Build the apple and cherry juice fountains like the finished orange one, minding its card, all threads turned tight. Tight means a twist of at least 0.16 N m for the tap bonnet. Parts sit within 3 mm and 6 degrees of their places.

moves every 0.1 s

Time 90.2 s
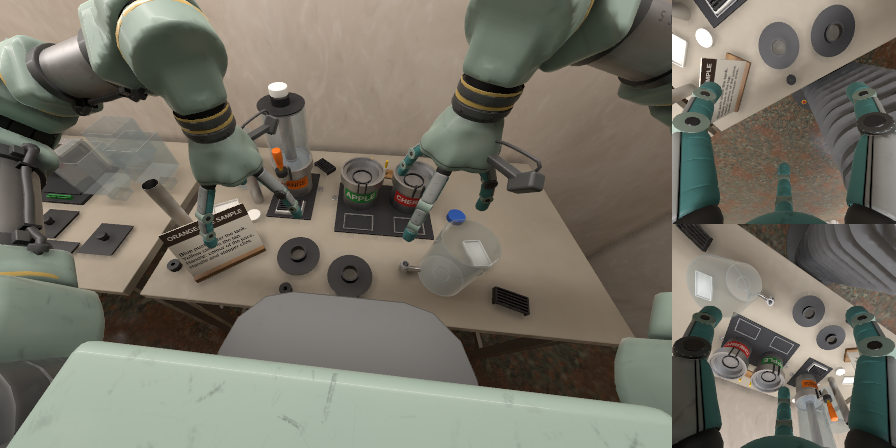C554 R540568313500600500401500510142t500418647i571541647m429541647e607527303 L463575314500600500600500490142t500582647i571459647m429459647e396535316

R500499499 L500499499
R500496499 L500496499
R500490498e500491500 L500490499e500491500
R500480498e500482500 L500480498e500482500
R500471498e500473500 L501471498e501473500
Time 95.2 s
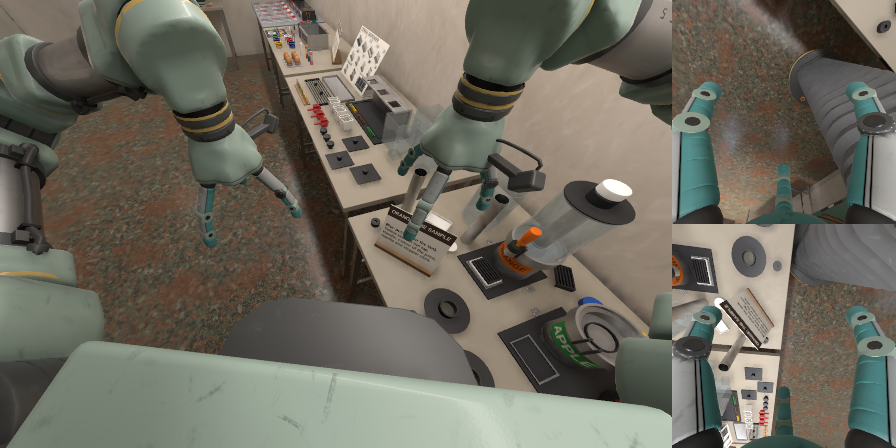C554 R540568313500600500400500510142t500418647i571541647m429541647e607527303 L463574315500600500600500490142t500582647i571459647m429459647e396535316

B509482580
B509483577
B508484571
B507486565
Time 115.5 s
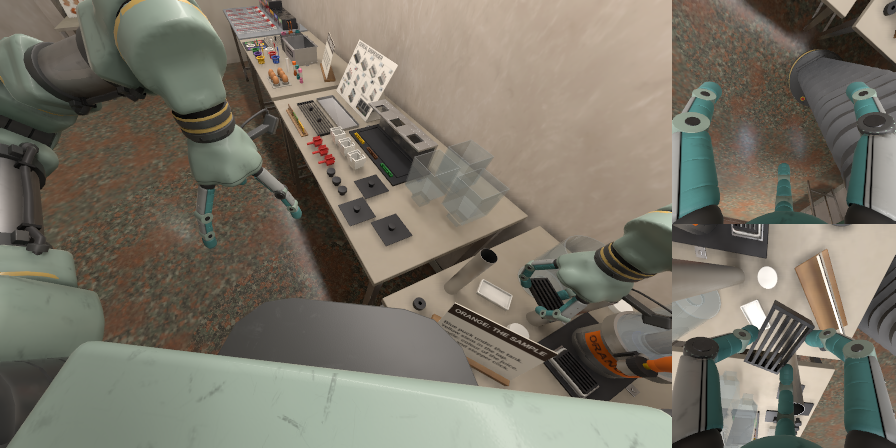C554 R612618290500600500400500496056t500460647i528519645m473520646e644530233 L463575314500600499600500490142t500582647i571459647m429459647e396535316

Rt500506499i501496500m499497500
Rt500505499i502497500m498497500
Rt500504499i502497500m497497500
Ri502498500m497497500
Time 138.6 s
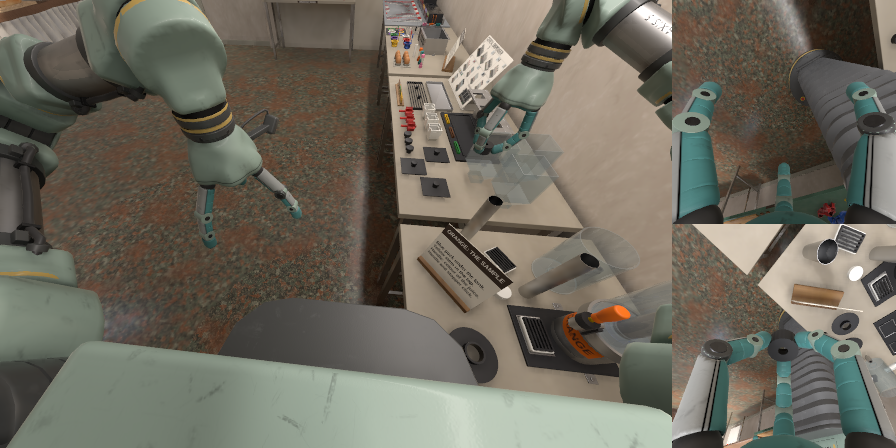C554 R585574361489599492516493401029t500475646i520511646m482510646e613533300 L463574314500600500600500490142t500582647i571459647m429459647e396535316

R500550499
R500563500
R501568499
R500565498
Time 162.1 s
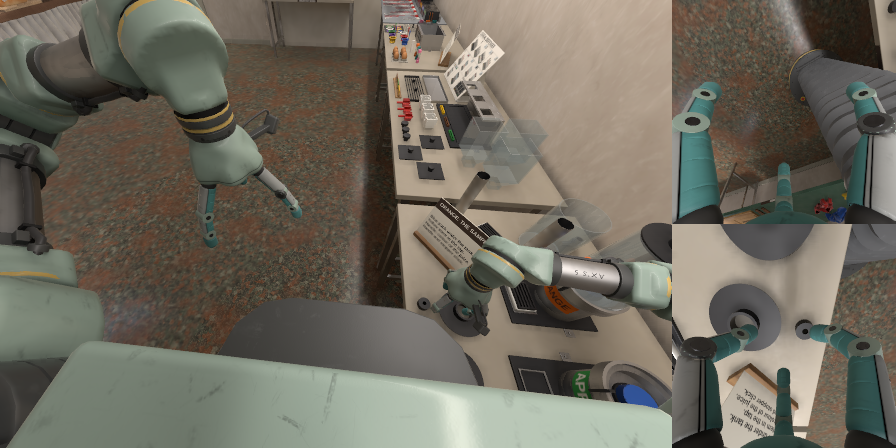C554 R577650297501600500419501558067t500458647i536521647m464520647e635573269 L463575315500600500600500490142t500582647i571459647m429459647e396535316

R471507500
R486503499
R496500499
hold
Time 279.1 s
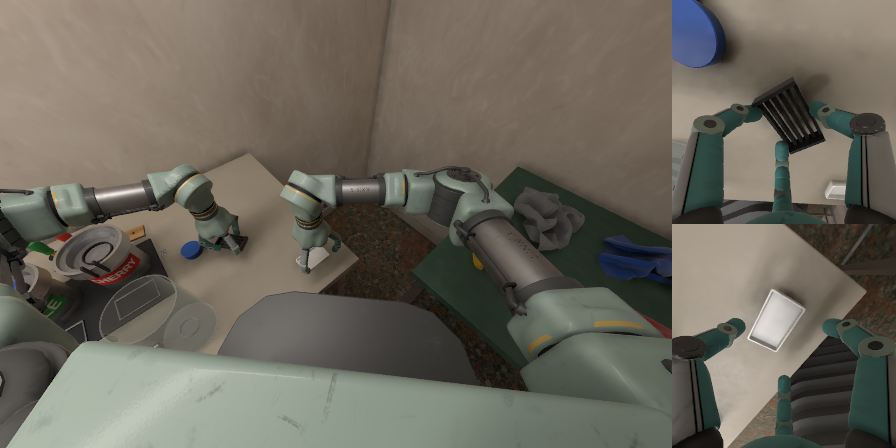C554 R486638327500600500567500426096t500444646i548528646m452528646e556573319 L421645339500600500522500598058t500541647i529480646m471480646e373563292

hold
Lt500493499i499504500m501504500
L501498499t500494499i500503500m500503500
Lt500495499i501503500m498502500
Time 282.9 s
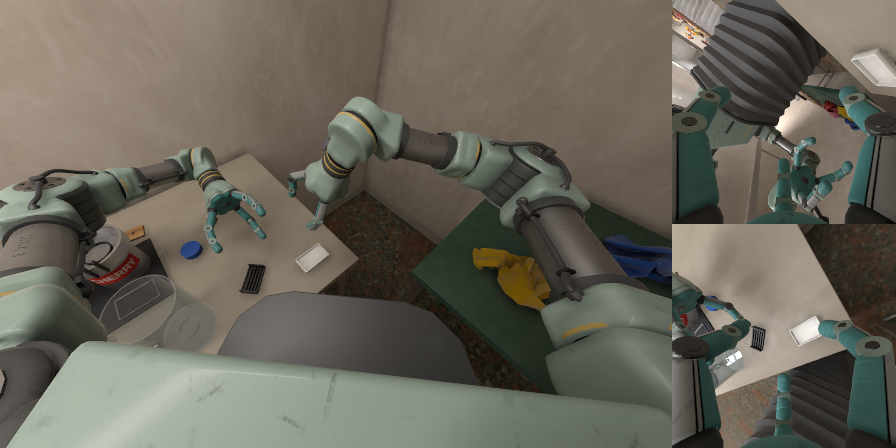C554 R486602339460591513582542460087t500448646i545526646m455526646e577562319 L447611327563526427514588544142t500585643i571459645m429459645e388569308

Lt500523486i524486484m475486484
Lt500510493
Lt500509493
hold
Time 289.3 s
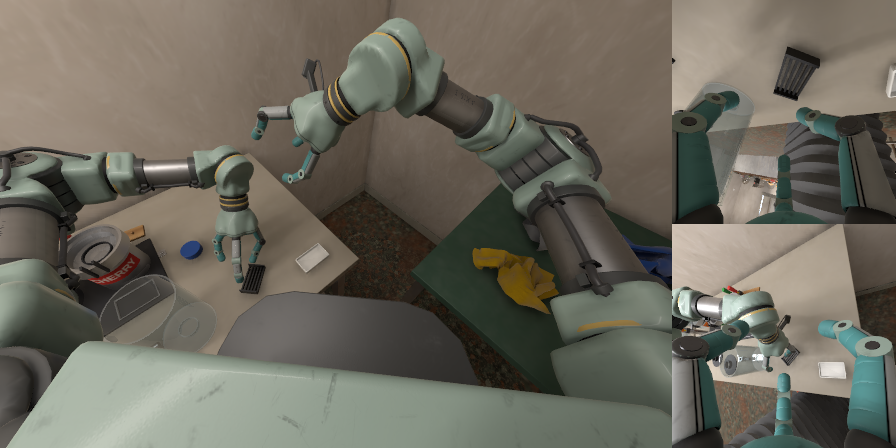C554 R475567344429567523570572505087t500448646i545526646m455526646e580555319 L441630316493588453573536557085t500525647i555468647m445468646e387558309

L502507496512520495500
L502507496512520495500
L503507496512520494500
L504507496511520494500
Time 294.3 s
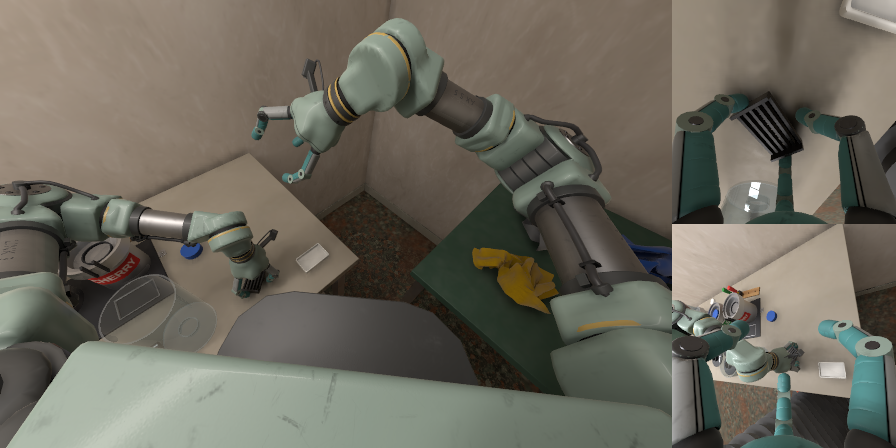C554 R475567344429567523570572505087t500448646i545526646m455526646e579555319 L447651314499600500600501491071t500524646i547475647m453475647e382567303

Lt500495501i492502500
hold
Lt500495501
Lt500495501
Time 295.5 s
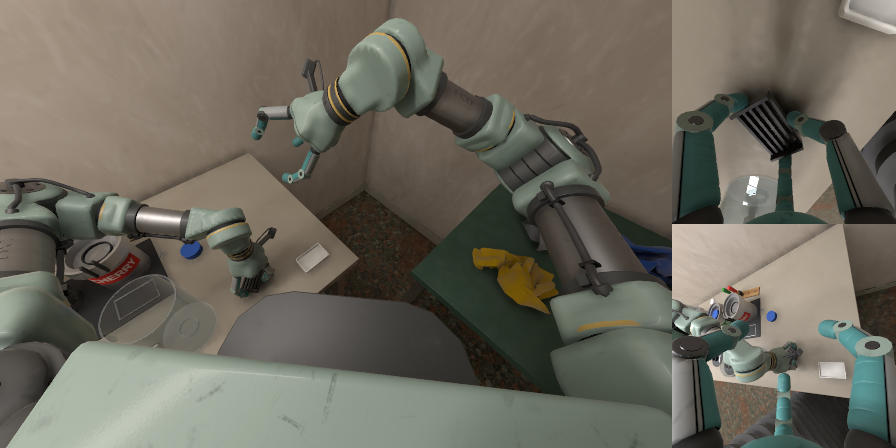C554 R475567344429567523570572504087t500448646i545526646m455526646e579555319 L447648313499600498600501494064t500513649i548475647m454475647e382566303

L499471496488489504500t500500498
L499473495485486505500t500501498i491502500
L499477495484485506500t500499497
L499482495483484506500t500498498
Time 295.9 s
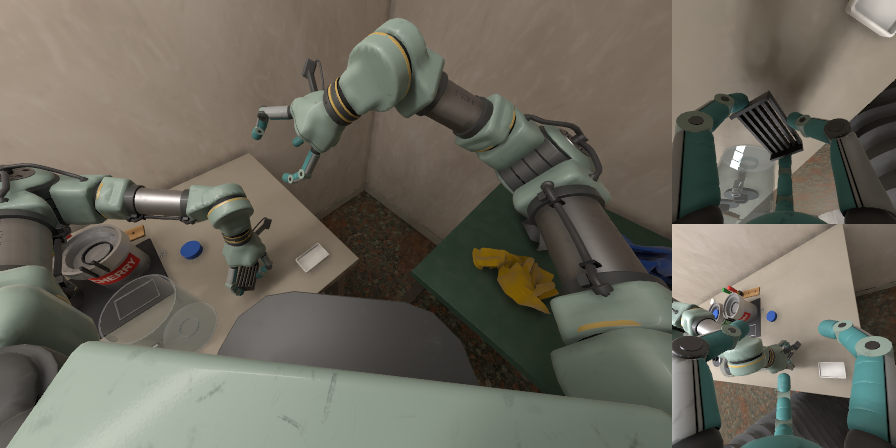C554 R475567344429567523570572505087t500448646i545526646m455526646e579555319 L445640312495598481599507510064t500513645i548475647m454475647e383562305

L500486495484485506500t500498500
L501490496489490504500
L501494497494495502500
hold
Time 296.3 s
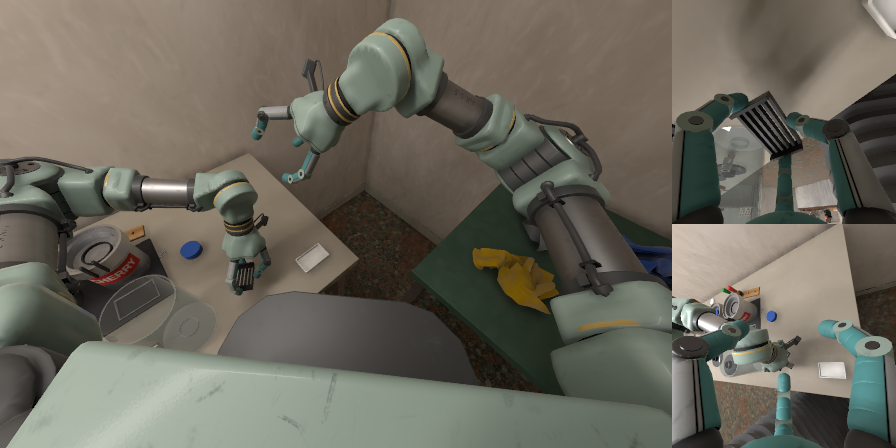C554 R475567344429567523570572504087t500448646i545526646m455526646e579555319 L445637310494594468597513520064t500512646i548475647m454475647e385561307

hold
hold
L501496498495495502500
L502493496489490504500
L503491496485486506500
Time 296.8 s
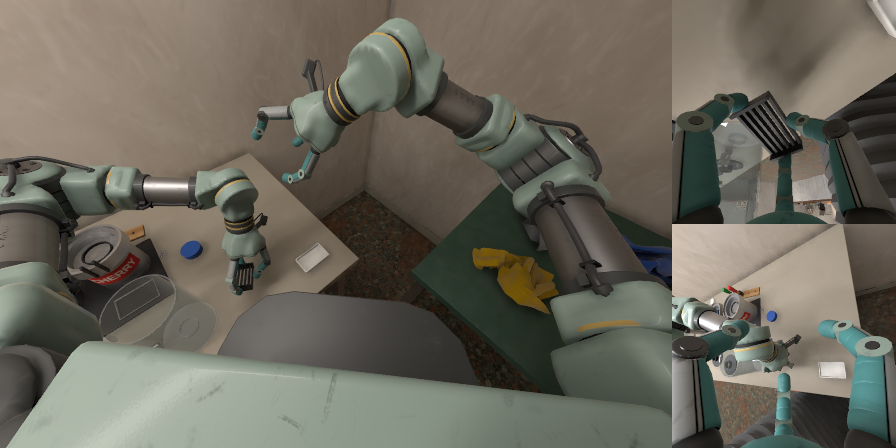C554 R475567344429567523570572505087t500448646i545526646m455526646e579555319 L445636310494593463596516524064t500512646i548475647m454475647e386561308

L503491496483485506500
L504490496483484505500
L504490496483484505500
L506489496483484505500
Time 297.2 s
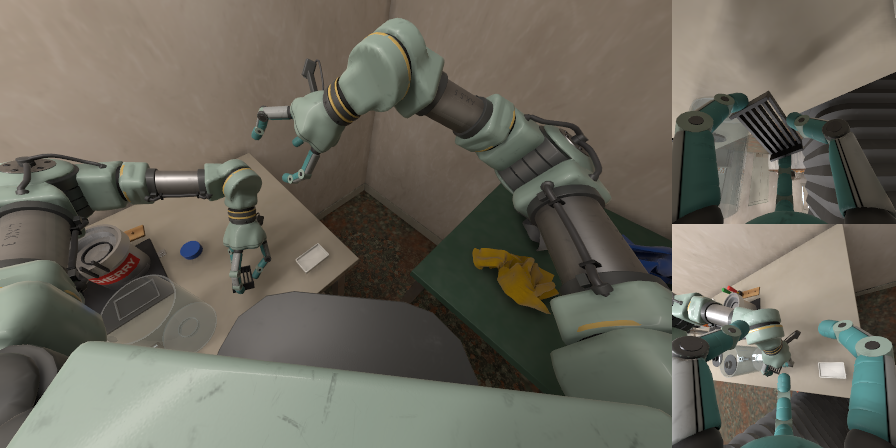C554 R475567344429567523570572504087t500448646i545526646m455526646e579555319 L446633308497583444589528536064t500512646i548475647m454475647e389562310

L506489497483485505500
L507489498483485504500
L507488499483485504500
L508488499482485504500
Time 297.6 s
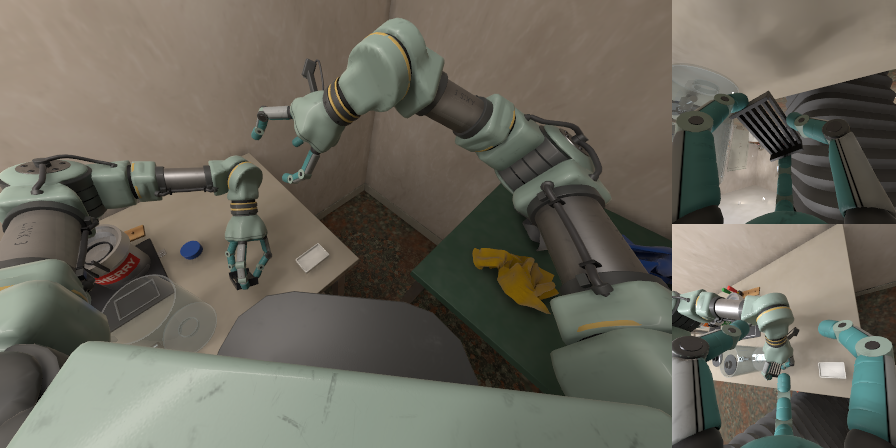C554 R475567344429567523570572505087t500448646i545526646m455526646e579555319 L449629307505570428580540545064t500512646i548475647m454475647e391564312

L509487500482485503500
L509486501482485503500
L509485502482486503500
L510485503482486502500
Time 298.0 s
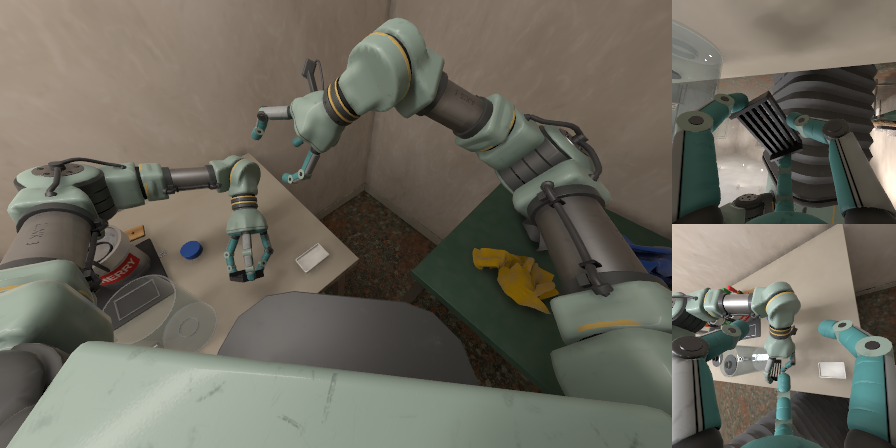C554 R475567344429567523570572505087t500448646i545526646m455526646e579555319 L452624308516553417570553548064t500512646i548475647m454475647e393566313

L511485504482486502500
L511484505481486501500
L510483506481486501500
L510482508481486501500
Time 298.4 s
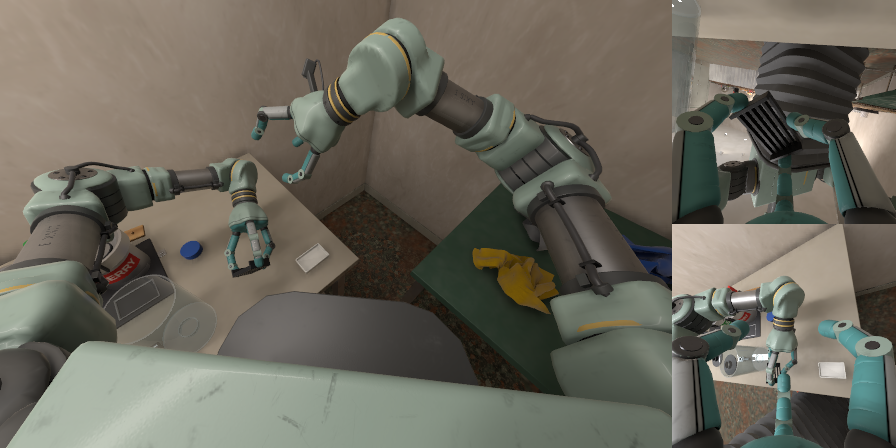C554 R475567344429567523570572505087t500448646i545526646m455526646e579555319 L455619309528537411562564546064t500512646i548475647m454475647e395569313

L511482509481486501500
L511482510481486500500
L511482511481486499500
L510481512481486498500
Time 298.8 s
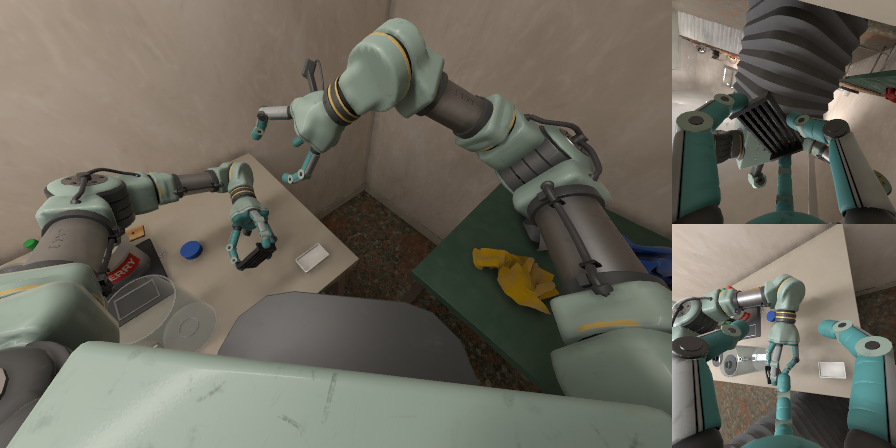C554 R475567344429567523570572505087t500448646i545526646m455526646e579555319 L459613313542517411555574540064t500512646i548475647m454475647e396573313

L510480513481486498500e504508500
L509480514481486497500
L509480515481487497500
L508480517481487496500
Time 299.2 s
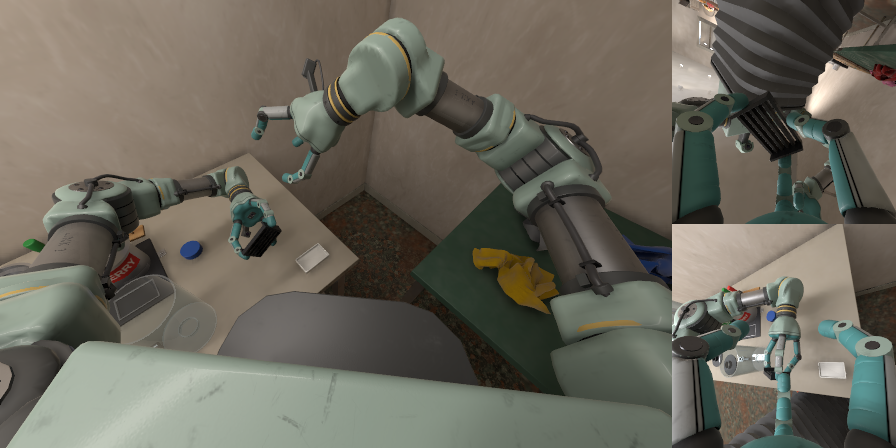C554 R475567344429567523570572505087t500448646i545526646m455526646e579555319 L462605319558493419551581530064t500512646i548475647m454475647e397575312

L507479518481487495500
L506479520481487494500
L505479520482487493500
L504479521482487493500
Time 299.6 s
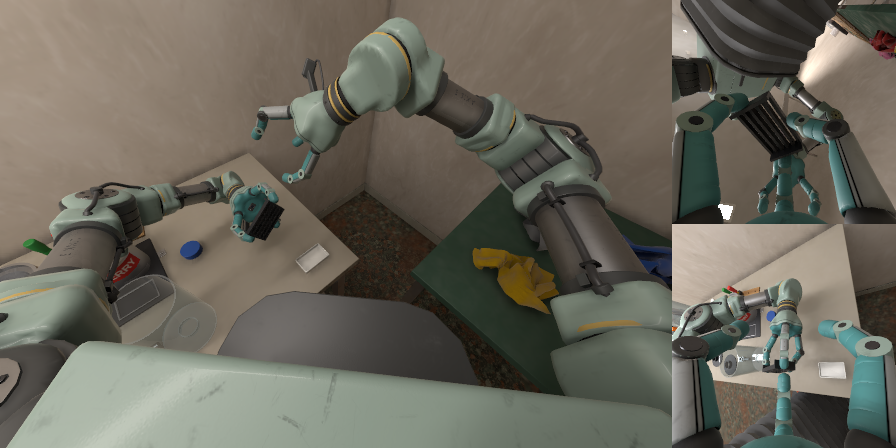C554 R475567344429567523570572505087t500448646i545526646m455526646e579555319 L464598326568472433552583519064t500512646i548475647m454475647e397579311

L503479522482487492500
L501479523482487491500
L500479523483487490500
L498479524483487490500
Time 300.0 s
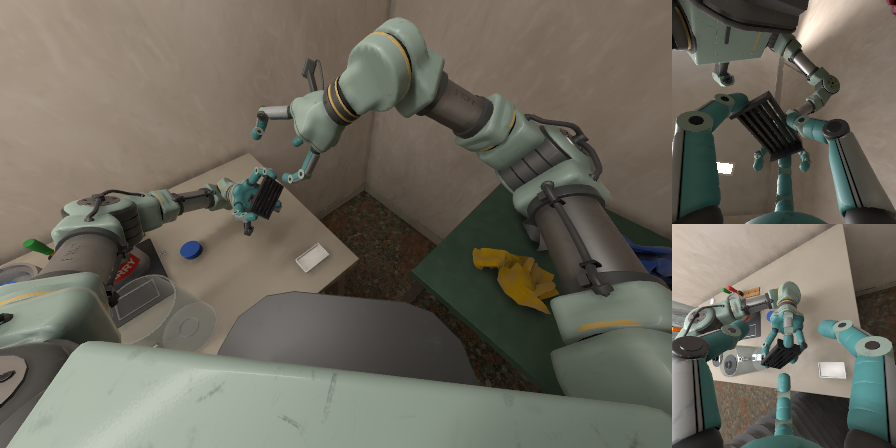C554 R475567344429567523570572505087t500448646i545526646m455526646e579555319 L465591335573453451558580510064t500512646i548475647m454475647e396582309

L496480524484487489500
L495481523485488489500
L495483520487489489500
L497488513491493493500
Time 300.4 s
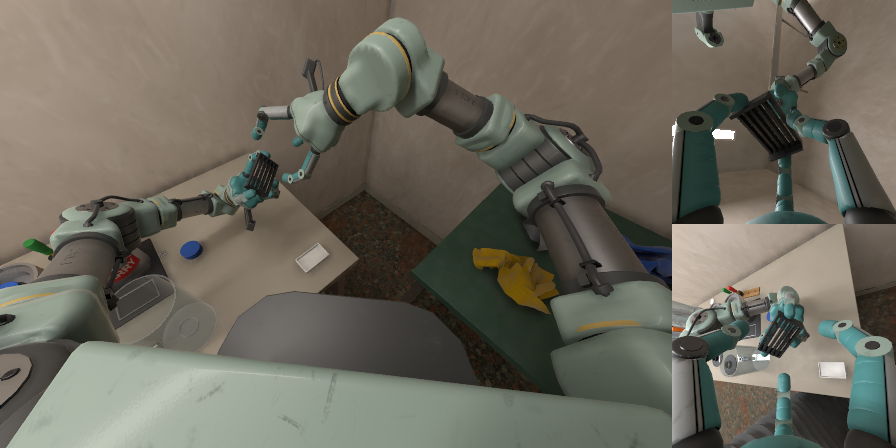C554 R475567344429567523570572505087t500448646i545526646m455526646e580555319 L463585343572438469566575506064t500512646i548475647m454475647e395583307

L499493506495496496500
hold
hold
hold
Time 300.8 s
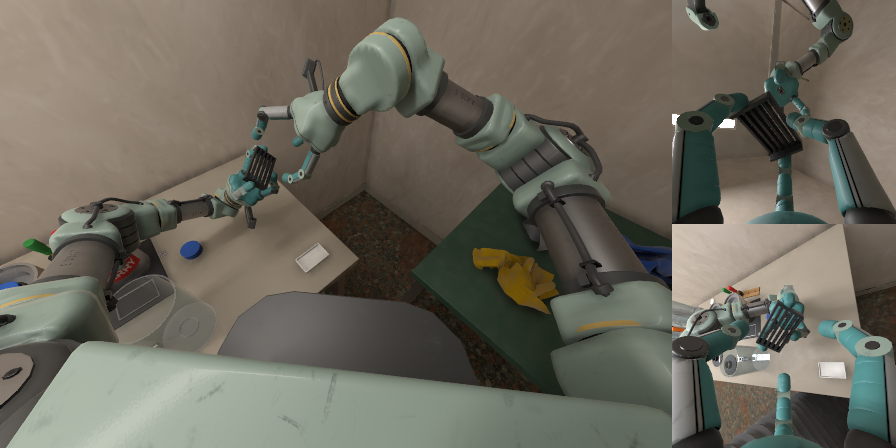C554 R475567344429567523570572505087t500448646i545526646m455526646e580555319 L462583346570433477570571504064t500512646i548475647m454475647e394584307

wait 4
L501498498
hold
hold
R497506497500500501500
R492513496
R487520496500499502500 L501498498
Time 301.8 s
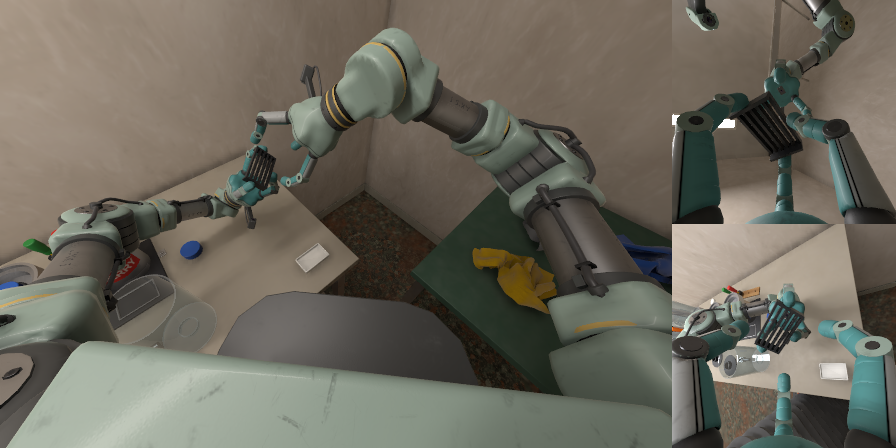C554 R473569344429567523569572505087t500448646i545526646m455526646e579556319 L462583346570433477570571504064t500512646i548475647m454475647e394584307

R485521498
R483520501500499501500
R482518502500499501500
R484516503
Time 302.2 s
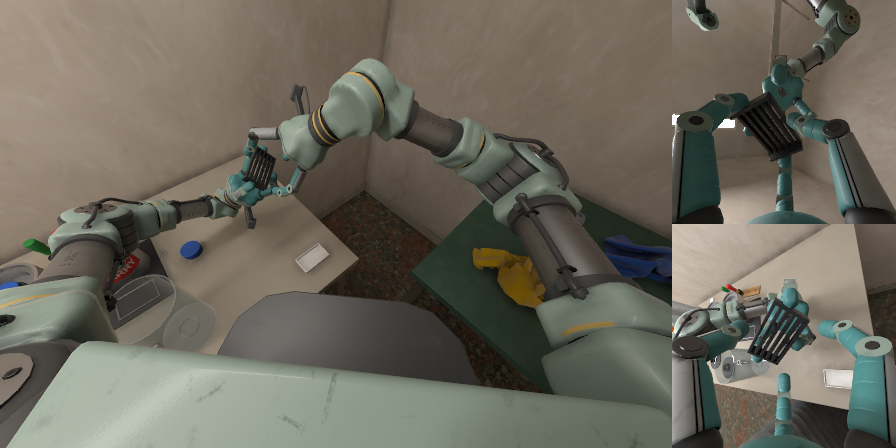C554 R467577344428566521568573505087t500448646i545526646m455526646e575562319 L462583346570433477570571504064t500512646i548475647m454475647e394584307

R487512502
R492507501
hold
hold
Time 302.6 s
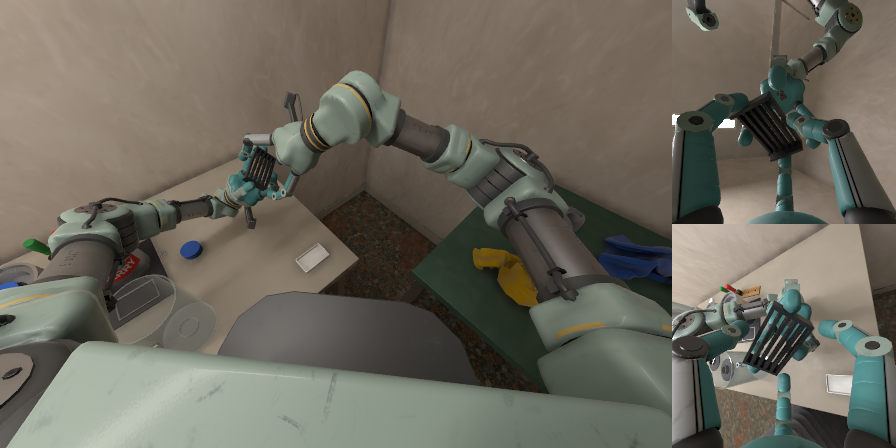C554 R464579345427565521568573505087t500448646i545526646m455526646e571564320 L463583346570433477570571504064t500512646i548475647m454475647e394584307

R501499499
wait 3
Rt500509500i493496500m507496500
Rt500512500i489494500m511494500
Rt500512500i489494500m510494500 L502498498
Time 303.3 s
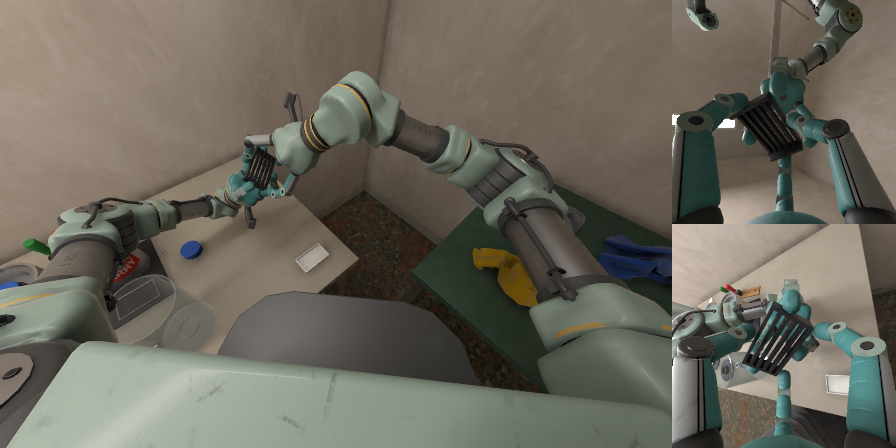C554 R464579345427565521568573505070t500457646i538522647m462522646e571564319 L462583346570433477570571505063t500512646i548475647m454475647e394584307

Rt500502500i496498500m504498500 Le503497503
Rt500505499i494496499m506496499
Rt500510498i488493497m512493497
Rt500512497i486491496m514492496
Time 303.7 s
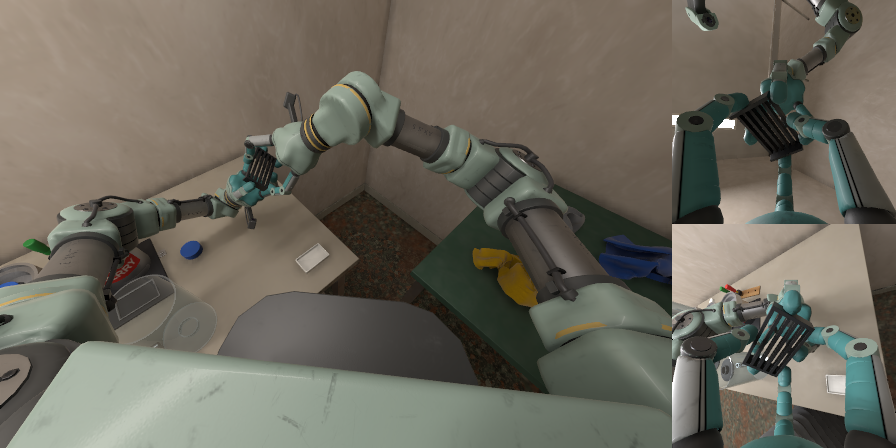C554 R464579345427565521568573505059t500459646i530519646m470519645e571564320 L463583346570433477570572504064t500512646i548475647m454475647e394583307

Rt500516497i486490496m514491496
Rt500518496m510490497
Rt500516497i494491498m505491498
Rt500512498i499492499m500492500
Rt500510498i503493500m497494500
Rt500508498i505495500m495495500
Rt500507499i505496501m495497501
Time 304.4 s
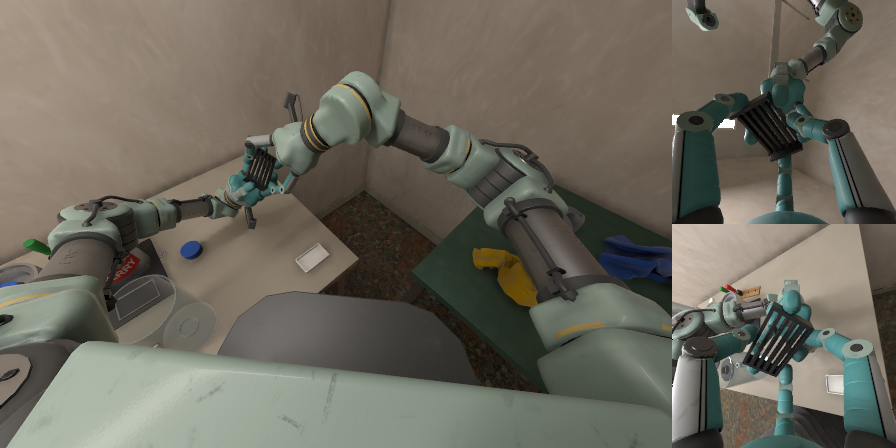C554 R464579345427565521568573505056t500459647i528519646m473519645e571564319 L463583346570433477570571504064t500512646i548475647m454475647e394583307

Rt500506499i505497500 Lt500500501
Lt500509504i496499501m504499501
Ri503497500 Lt500527507i505494502m495494502
Rm497497500 Lt500552504i513490502m482487502
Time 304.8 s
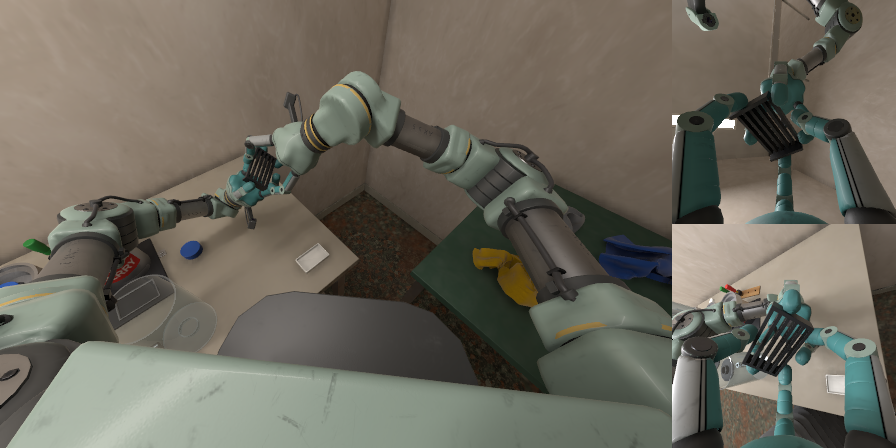C554 R464579345427565521568573505059t500459647i530519646m470519646e571564319 L463583346570433477570572504074t500523651i549473648m453473648e394583307

Lt500554498i521486499m478487500
Lt500535495i517490497m485492498
Lt500520493i510494497m491495497
Lt500510496
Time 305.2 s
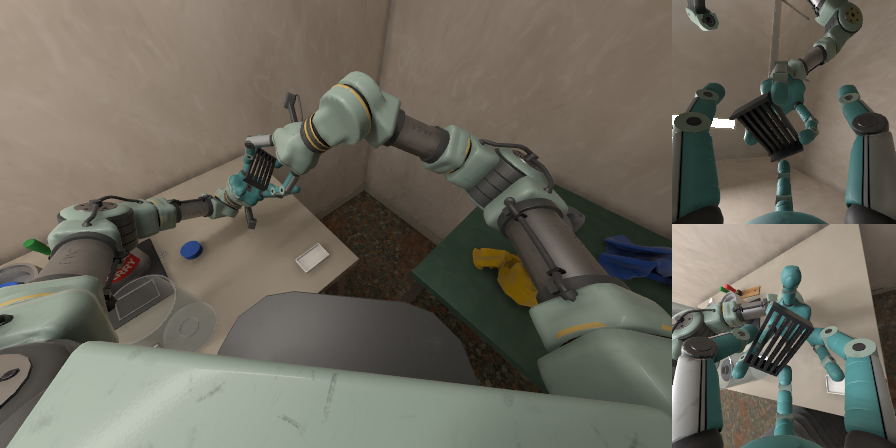C554 R464580345427565521568573505059t500459647i531519646m470519646e571564319 L463583346570433477570572504141t500577649i569460647m432461647e394583307

Ri499498500m501498499
hold
R501497498t500510498i495495498m505495498 Lt500495500i497502500m503502500
R507493497t500513497i491492497m509492497 Lt500486500i490506500m511506500
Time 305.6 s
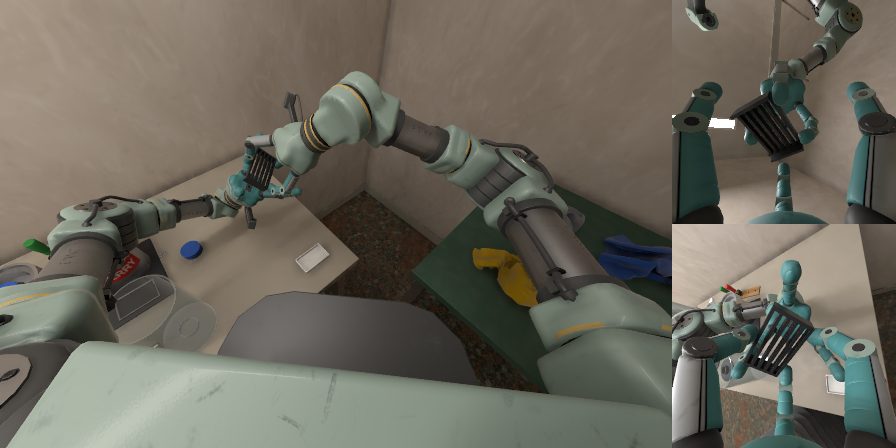C554 R464580345427565521568573505058t500459647i530520646m471520646e571564320 L463583346570433477570572504142t500581647i570460647m430459646e394583307

R514486495e508497499 Li490506500m511506500
R525479492t500511498i493493498m506493498 Lt500490500i490505500m510506500
R531477488499500500500t500510498i497495499m503495499 Lt500494500i490505500m510506500
R529492486495503496500t500508499i499496500m500496500 Lt500495500i491505500m508505500
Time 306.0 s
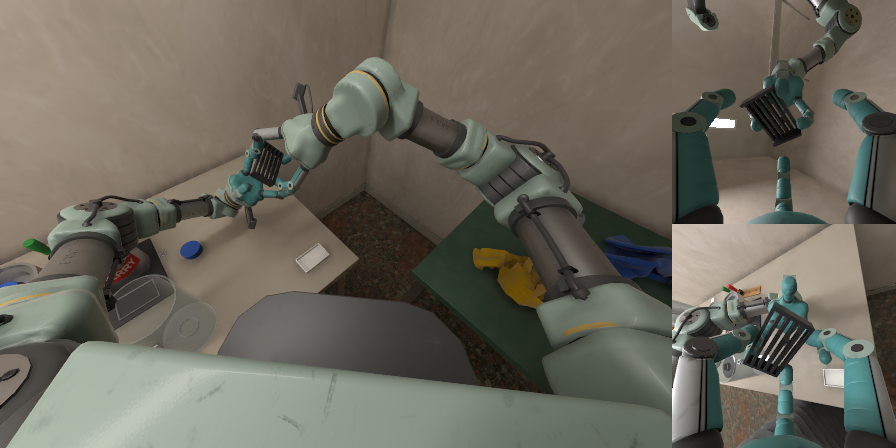C554 R471574343427565521568573505056t500460647i528519645m472519645e577562319 L463583346570433477570571504115t500566647i557467647m444467647e394583307

R521513485491506492500t500507499i501496500m499497500 L501498499t500496500i496502500m504503500
R513532485487509489500t500506499i501497500m498497500 L500499499t500494500i497502500m502502500
R508542485486510488500t500505499i502497500m498497500 L498501500t500501500i495503500m505503500
R508545485486511487500i502497500m498497500 L492506501t500501500i499501500m501501500
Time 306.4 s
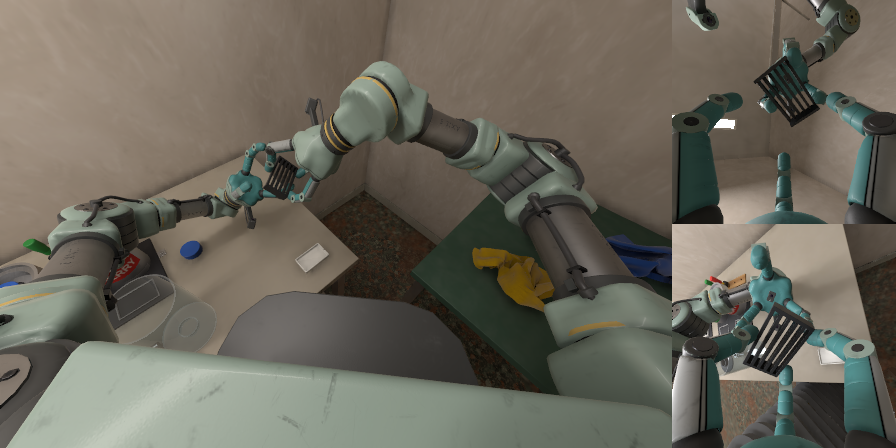C554 R476582339437575518575566490058t500459647i529520646m471520646e579561319 L462583346570433477570571505103t500561647i551471647m450471647e394583307

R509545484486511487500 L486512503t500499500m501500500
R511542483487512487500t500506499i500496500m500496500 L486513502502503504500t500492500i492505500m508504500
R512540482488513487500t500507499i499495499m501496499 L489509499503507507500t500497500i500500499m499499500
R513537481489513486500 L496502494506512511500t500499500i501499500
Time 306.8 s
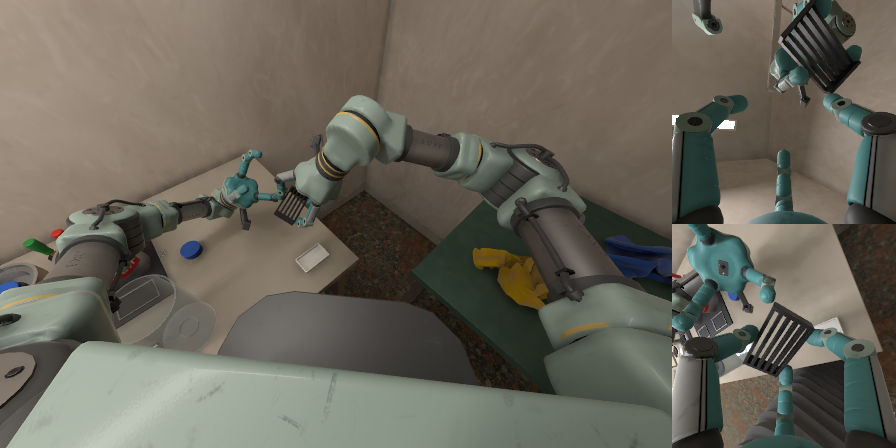C554 R480598333451586513581550470058t500459647i529520646m471520646e576563319 L458587347572436474567574504093t500557647i546473647m454473647e396585307

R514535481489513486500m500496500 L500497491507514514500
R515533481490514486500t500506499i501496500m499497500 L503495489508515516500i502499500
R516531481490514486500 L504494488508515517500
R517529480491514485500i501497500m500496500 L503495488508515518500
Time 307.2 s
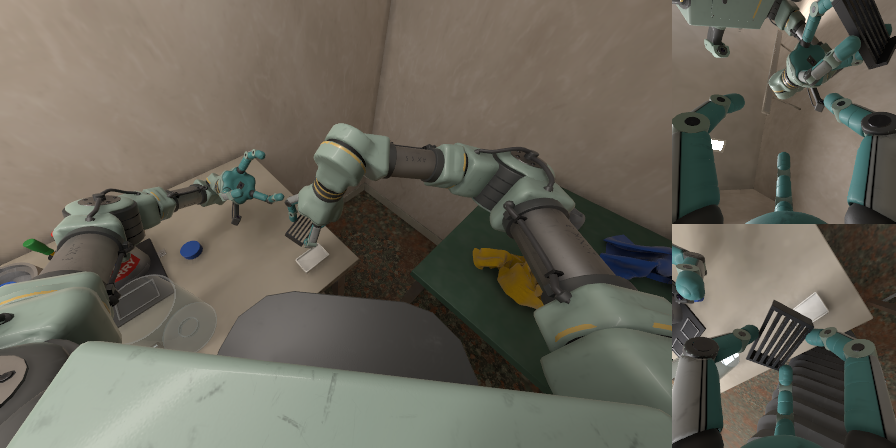C554 R485610327468594509581532451058t500460647i530519646m471519646e573564319 L458587344576451457554584500100t500558647i550471647m450471647e397580310

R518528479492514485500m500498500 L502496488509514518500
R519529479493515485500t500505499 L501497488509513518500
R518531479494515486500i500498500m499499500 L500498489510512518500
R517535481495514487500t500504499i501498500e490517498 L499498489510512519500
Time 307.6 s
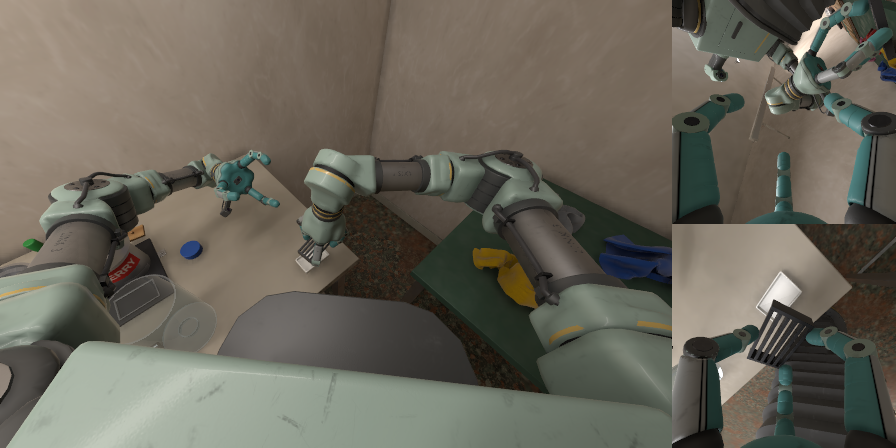C554 R492621320486599504575513436058t500460647i530520646m471520646e570566320 L458588340576473441535594502100t500558647i550471647m450471647e397573313

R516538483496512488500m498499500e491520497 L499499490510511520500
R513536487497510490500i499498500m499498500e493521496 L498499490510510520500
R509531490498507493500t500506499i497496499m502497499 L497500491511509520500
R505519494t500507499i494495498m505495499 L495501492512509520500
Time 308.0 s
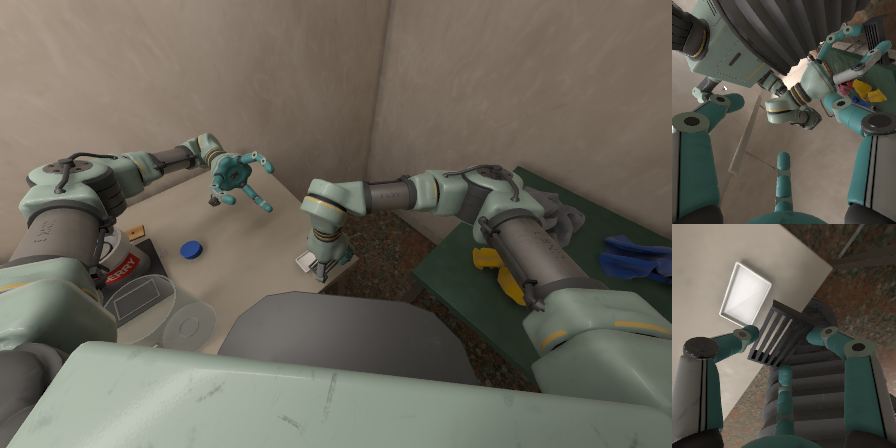C554 R496633316499600500568501426059t500460647i530520646m470520646e567573318 L457589337571498430513599510100t500558647i550471647m450471647e396565315

R503509497 L495501493512508520500
Ri497496499m503497499 L494501494513507520500
Rt500506499i500497500m500499500 L494501495513506519500
Rt500505499i501497500m498499500 L493502496514505519500e498475501
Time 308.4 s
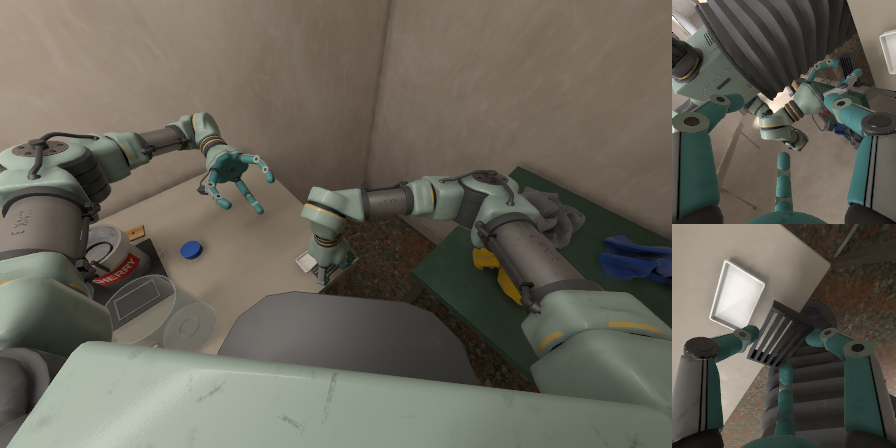C554 R497636315500600500567500425056t500460647i528520646m473519646e567574318 L454591336563521426494597522100t500558647i550471647m450471647e394557315

Rt500504499i502497500m496499500 L492502497514504519500e498475501
Rt500503500 L491502498514503519500
Ri502498500 L491502499515503519500
Rt500504499i498497499m501498500 L490502501515502519500
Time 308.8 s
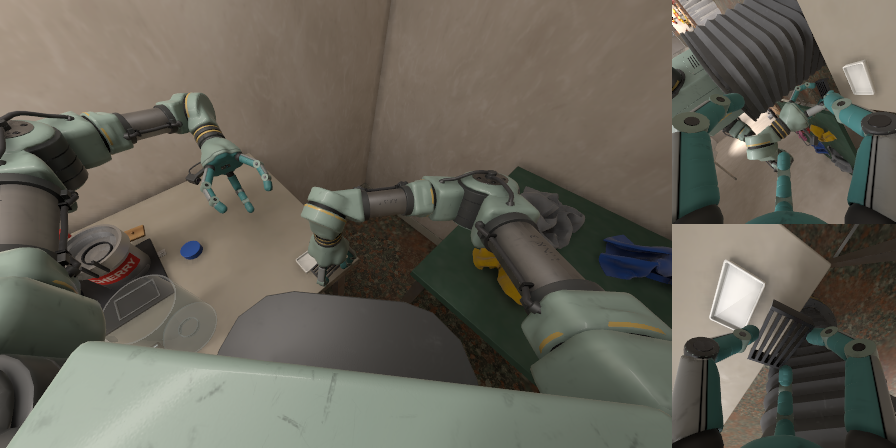C554 R497636315500600500567500425059t500460647i531520646m469520646e567574318 L450593335551549429472587540100t500558647i550471647m450471647e392549314

Rt500506499i496496499m504497500 L490501502516502519500
Ri495496499m505496499 L489501503517501518500
Rt500507499i495496499 L489500503517500517500
Rt500506499i498497500m501498500 L489500504518499517500
